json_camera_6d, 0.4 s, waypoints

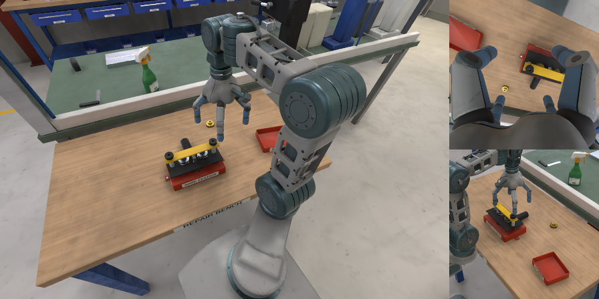R -9 -99 661, 0 65 76, -100 -3 3, 137, tips 0 -78 157, 79 0 158, 0 79 158, -79 0 158. Base. Camera 690, 0 -65 -76
{"arm": {"position": [-0.009, -0.099, 0.661], "rotation": [-0.043, 0.762, -0.646, -0.999, -0.033, 0.027], "gripper": 0.137, "thumb": [0.000, -0.078, 0.157], "index": [0.079, 0.000, 0.158], "middle": [0.000, 0.079, 0.158], "ring": [-0.079, 0.000, 0.158]}, "base": [0.000, 0.000, 0.000]}

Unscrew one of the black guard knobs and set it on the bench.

{"arm": {"position": [-0.039, -0.077, 0.677], "rotation": [-0.354, 0.714, -0.604, -0.935, -0.268, 0.231], "gripper": 0.117, "thumb": [0.000, -0.074, 0.157], "index": [0.074, 0.000, 0.157], "middle": [0.000, 0.074, 0.157], "ring": [-0.074, 0.000, 0.157]}, "base": [0.000, 0.000, 0.000]}
